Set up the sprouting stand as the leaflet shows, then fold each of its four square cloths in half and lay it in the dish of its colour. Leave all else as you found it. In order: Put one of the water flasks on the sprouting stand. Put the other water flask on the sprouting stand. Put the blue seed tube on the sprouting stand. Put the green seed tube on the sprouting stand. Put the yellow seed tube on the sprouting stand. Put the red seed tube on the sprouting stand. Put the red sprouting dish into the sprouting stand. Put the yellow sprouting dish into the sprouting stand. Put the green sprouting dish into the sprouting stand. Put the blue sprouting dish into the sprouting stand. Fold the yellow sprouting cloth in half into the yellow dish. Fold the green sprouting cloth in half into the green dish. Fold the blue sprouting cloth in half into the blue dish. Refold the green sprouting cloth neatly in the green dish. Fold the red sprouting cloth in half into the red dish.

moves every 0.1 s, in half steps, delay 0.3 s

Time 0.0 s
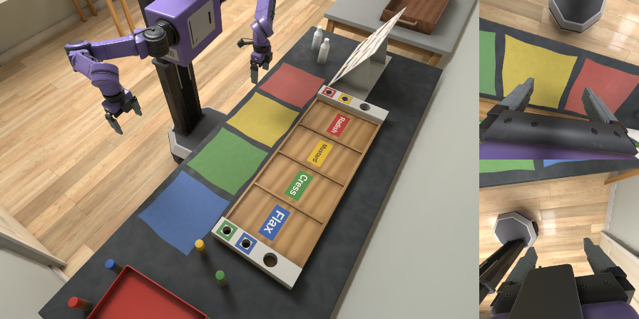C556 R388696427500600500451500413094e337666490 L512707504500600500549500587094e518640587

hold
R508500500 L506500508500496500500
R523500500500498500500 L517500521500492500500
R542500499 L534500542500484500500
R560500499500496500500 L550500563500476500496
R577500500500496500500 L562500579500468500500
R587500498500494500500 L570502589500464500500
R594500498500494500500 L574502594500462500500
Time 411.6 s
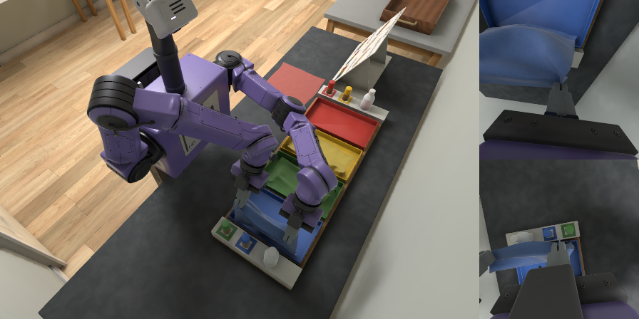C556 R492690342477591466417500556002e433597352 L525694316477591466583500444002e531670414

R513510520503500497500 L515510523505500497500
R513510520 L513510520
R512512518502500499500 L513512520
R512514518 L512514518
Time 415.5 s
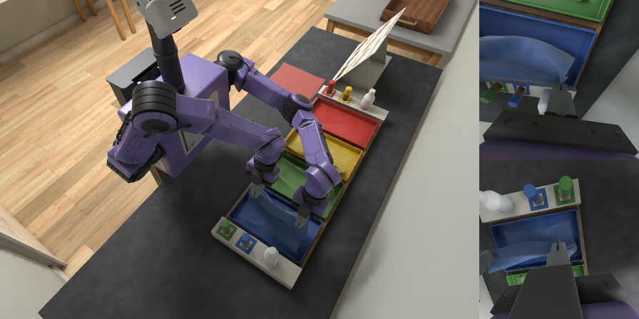C556 R505710360485596477417500556002e450604356 L538714335484596478582500443002e541682428

R511524520505500495500 L512520518505500497500
R510522517505500495500 L512520518505500497500
R510524515507500496500 L512520518505500495500
R510524515510502494500 L510520515507500496500
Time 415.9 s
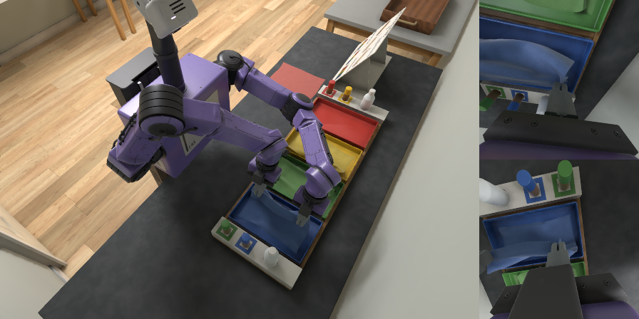C556 R507714363486597480417500556002e453606355 L540717338486597480582500443002e542682430

R510526515510502492500 L510520515510500494500
R509526513513500491500 L510522515512500493500
R506528510513500491500 L509522515513500491500
R501526502513500491500 L508524510515500490500
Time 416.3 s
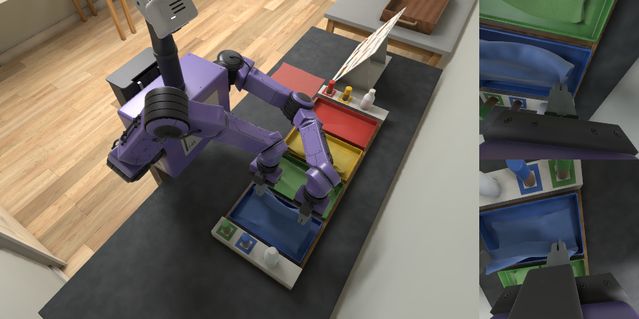C556 R509718365489598484418500557002e455608355 L542720341488598483582500443002e543683432

R495520495513500491500e494500484 L500518500513500489500
R489514487510500492500e487494486 L494512490513500491500
R485510479508500494500e483492485 L488506484510500492500
R483508477507500496500 L486504482508500494500
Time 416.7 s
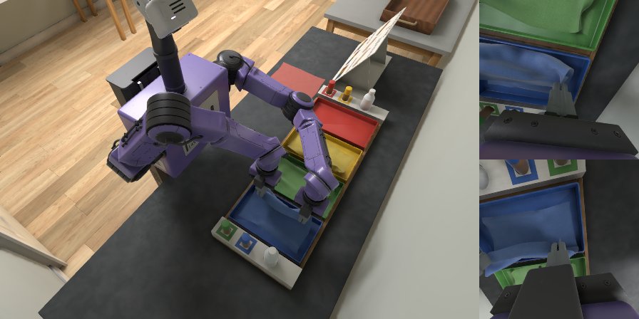C556 R510722367493599490418500557002e456609353 L543724343493599490583500444002e543682431

R485508477507500496500 L487504480505500495500
R485510477 L485506479505502497500
R485510479505500497500 L487508480505500497500
R485512477 L485508479
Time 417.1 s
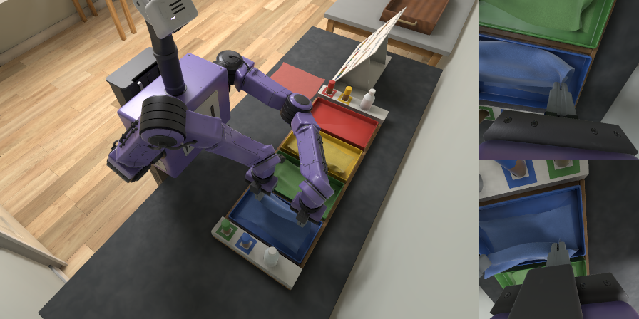C556 R507724364497600495418500557002e454608350 L542725340497600496583500444002e540680426

R485512477503500497500 L485508479503500497500
R485512479 L487510480
R487512480 L486508482
R488510482502500499500 L490508485502500499500
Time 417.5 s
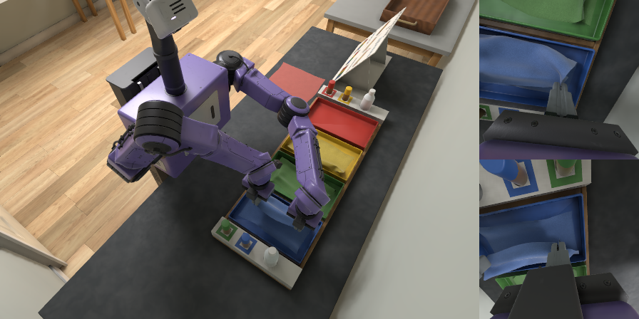C556 R505726360498600498418500557002e452608346 L539726337499600499583500444002e537679422

R491506487 L491506487
R494504492 L494504490
R495504495
hold
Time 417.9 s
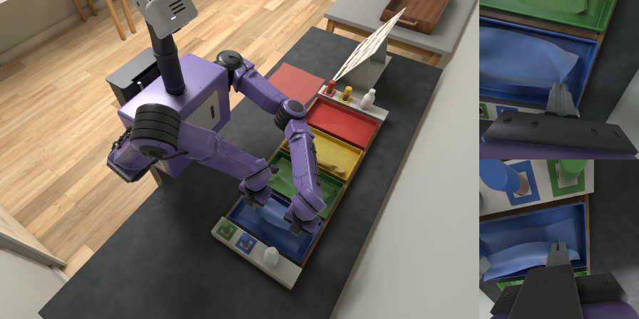C556 R503728357499600499417500556002e452608344 L537728334500600500582500443002e534679418

hold
hold
hold
R498500499 L498502499
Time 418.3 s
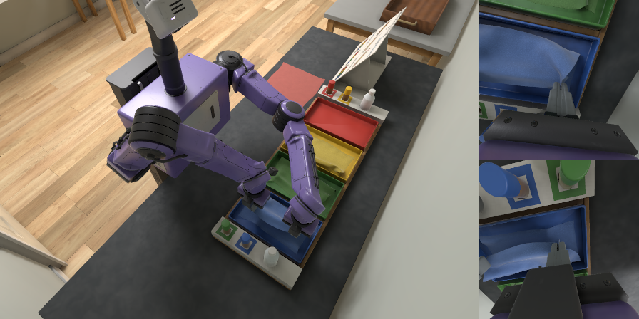C556 R502728356500600500418500557002e451608343 L537728333500600500582500443002e533678417

R499502498 L497502497
R497504497 L495504495
R495508495 L494506492
R493510494 L490508489
R491510494 L489508489
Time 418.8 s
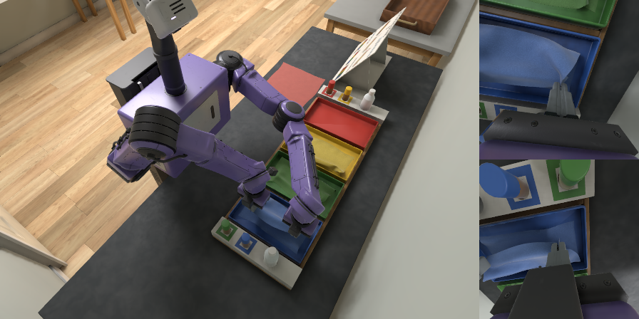C556 R502728356500600500418500557002e451608343 L537729333500600500582500443002e533679416

R492510492 L490508489
R492510492 L490508489
R494512492 L490508489
R493512494501500498500 L490508489498500499500
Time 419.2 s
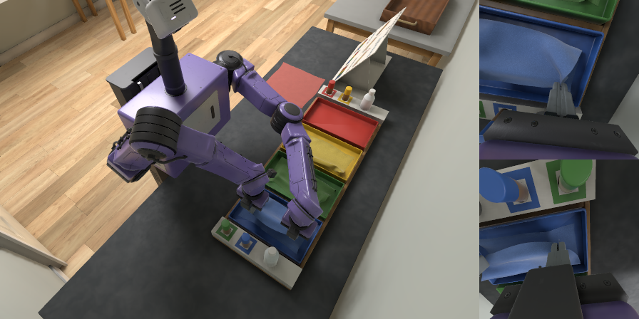C556 R501730355500600500417500556002e451608343 L535730331500600501582501443002e531679415

R493512494 L490508489
R491510494 L490508489
R493510494 L490510491
R493512494 L492512492
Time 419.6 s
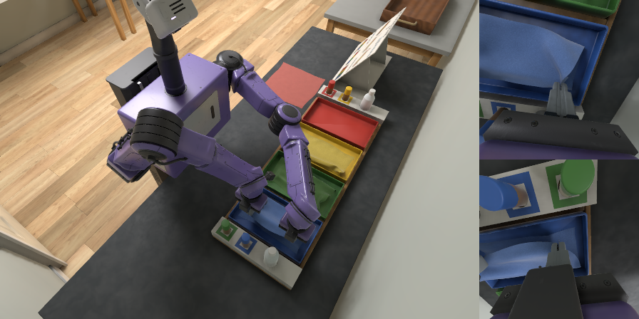C556 R500732354500600500418500557002e452609342 L534731329500600500582500443002e529679413

R493512494 L492512492
R495514495 L494512490
R495512495 L494512492
R495514497 L498514493
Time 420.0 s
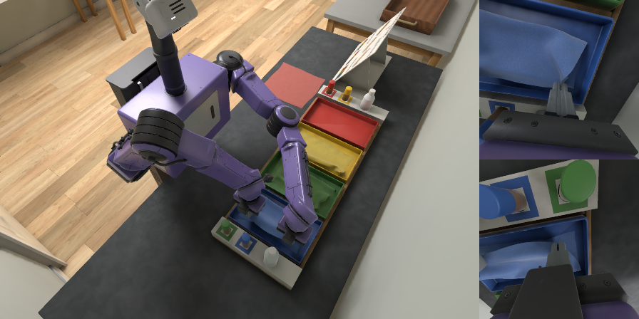C556 R499734353500600500417500556002e452609342 L532733328500600500582500443002e527680412

R495514497e506508491 L501516496
R497514497e508508492 L503516497
R501514496 L505516497
R503514497 L503516497
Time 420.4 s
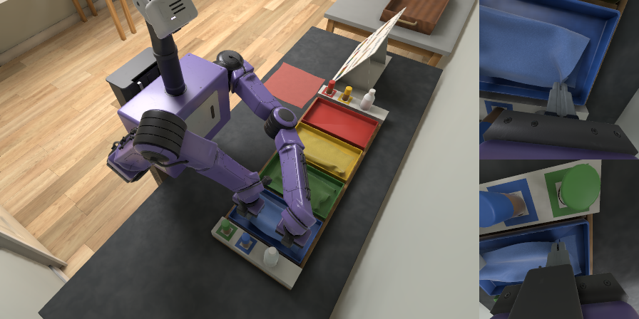C556 R498736352500600500417500556002e453610342 L531735327500600500582500443002e526680411

R503514497 L502516499
R505514497 L502516501
R505512497 L501514502
R504510499 L499512502
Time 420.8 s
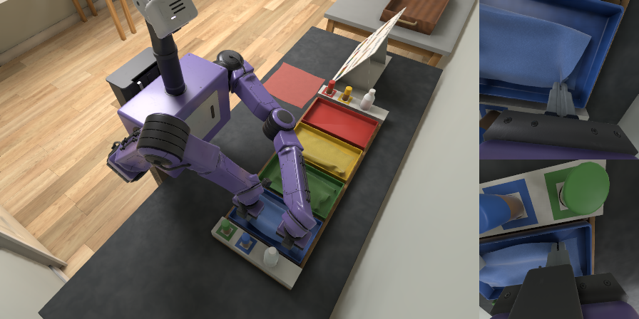C556 R498738351500600500418500557002e455611341 L532738326500600500582500443002e524681410

R502508499 L499510502
L499508502
hold
hold
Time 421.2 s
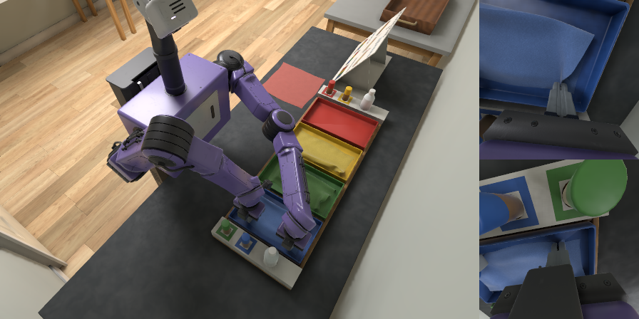C556 R499740351500600500418500557002e457613341 L532740326500600500582500443002e524682410

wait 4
R500502500 L500502500
hold
L500504500
L500504500
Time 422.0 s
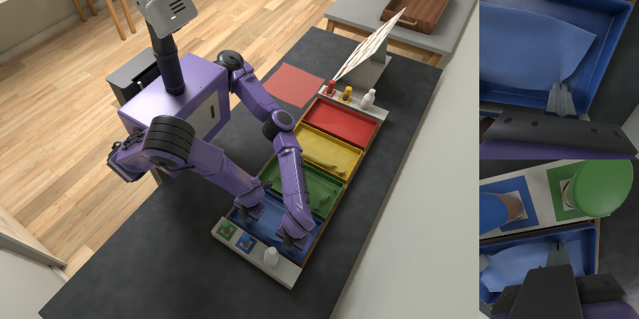C556 R499741351500600500417500556002e457613341 L532741326500600500582500443002e524683410

L500504500
R500502500 L500504500
L500504500
R499502502500500500511 L501504498500500500511
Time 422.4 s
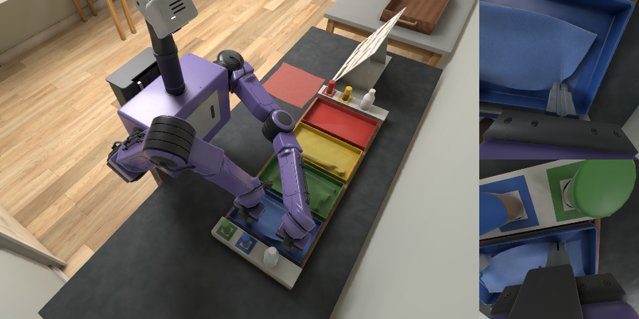C556 R499741351500600500417500556002e457613341 L532741326500600500582500443002e524683410

R495500505 L505504497
R492500508500500500507 L508502494500500500505
R490500508 L510502494
R490500506500500500506 L508502494500500500504
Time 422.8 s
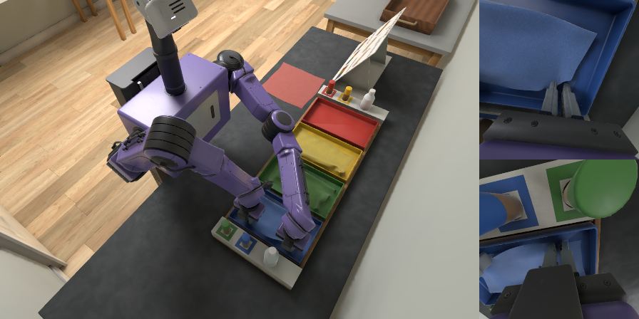C556 R499741351500600500417500556013e458613341 L532742326500600500582500443013e524683410

R493500504 L507502496
R493502504500500500506 L507502496501500498503
R492502506 L507502496
R492502506500500500505 L505502495501500498503
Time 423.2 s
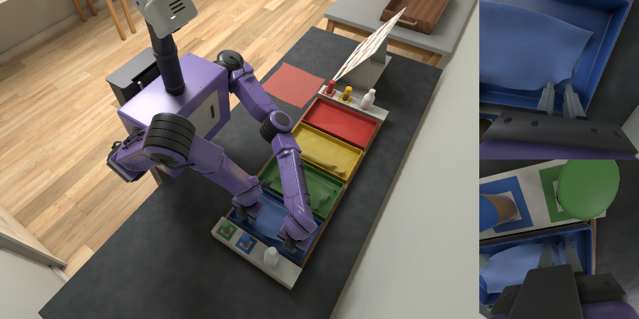C556 R497741352500600500417500556025e457613342 L533742325500600500582500443022e522683409

R493500504 L505502497
R495502503 L505502497
hold
hold
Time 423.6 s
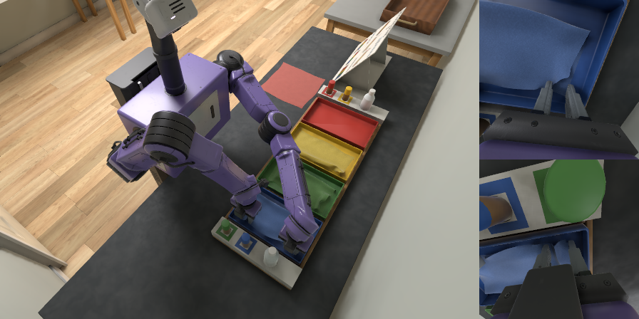C556 R496741353500600500418500557036e457612343 L534742325500600500583500444028e521682407

R500502500
hold
hold
R500500500
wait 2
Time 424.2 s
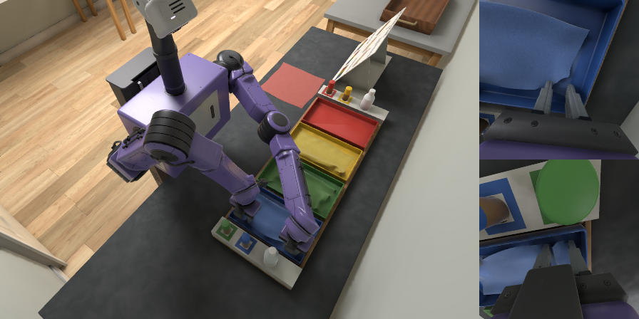C556 R495742353501600500418500557036e458612344 L535742325500600500582500443028e520681407

R500496500 L502498501
R500490500 L502492501
R500480500 L502484501
R500474500 L502474501500500500503
R501468502 L501468502
R503464505 L503464505
R506464510 L504462507
